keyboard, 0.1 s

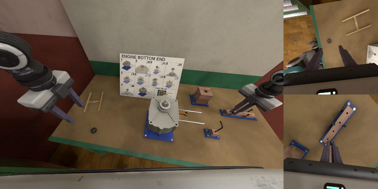R 544 491 271, 0 100 0, 33 0 -94, 7. L -277 354 193, 0 100 0, 15 0 99, 62. Base. Camera 550, 0 77 63, 100 0 0

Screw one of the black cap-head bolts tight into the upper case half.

R> a2 r12 s1 q1 x7
